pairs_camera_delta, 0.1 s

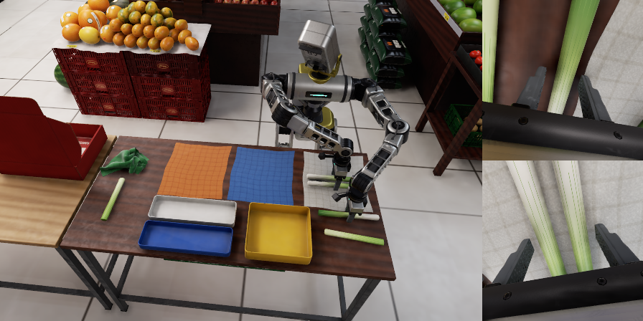R 431 91 1485, 0 69 72, 10 -72 69, 84. L 453 228 1361, 0 69 72, 10 -72 69, 44. Base. Camera 1159, 0 -69 -72

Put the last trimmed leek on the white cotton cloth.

R: position x=-1 y=+1 z=-1 rotation rx=+0.1 ry=+0.0 rz=+0.0 grip=-7 | L: rotation rx=+0.0 ry=+0.0 rz=+0.0 grip=-9 | base forward=+0 left=+0 turn_left=+0.0
